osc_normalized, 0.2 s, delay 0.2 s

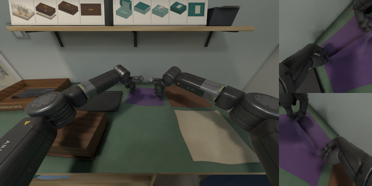R 707 -129 15, 1 0 -100, 98 19 1, 0, tips 16 33 124, 24 49 125, 5 47 125, -10 42 57, -22 42 52. L 728 57 16, 1 0 -100, -98 21 -1, 0, tips 17 -46 125, 24 -62 125, 9 -59 126, -10 -43 56, -22 -41 51. Base. Head 0 26. Camera 176 0 412, 81 0 -59, 0 -100 0

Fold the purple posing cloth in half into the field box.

[-0.001, 0.004, 0.026, 0.000, 0.000, 0.000, 1.00, 0.000, 0.000, 0.000, 0.000, 0.000, 0.000, 0.000, 0.000, 0.000, 0.000, 0.000, 0.000, 0.000, 0.000, 0.000, 0.003, 0.000, 0.022, 0.000, 0.000, 0.000, 1.00, 0.000, 0.000, 0.000, 0.000, 0.000, 0.000, 0.000, 0.000, 0.000, 0.000, 0.000, 0.000, 0.000, 0.000, 0.000, 0.000, 0.000, 0.000, 0.000, 0.000]
